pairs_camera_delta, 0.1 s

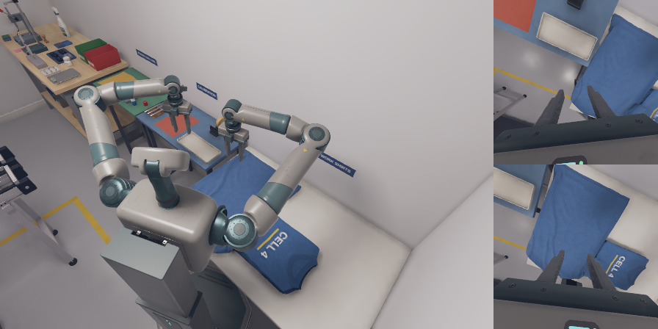R -56 -40 1251, 0 67 74, 88 35 -32, 57. L -330 -176 1375, 0 67 74, 98 14 -13, 59. Base. Camera 1276, 0 -67 -74

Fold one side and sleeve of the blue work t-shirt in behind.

R: position x=-1 y=+0 z=+0 | L: position x=-1 y=+0 z=+0 | base forward=+10 left=-1 turn_left=+5.7
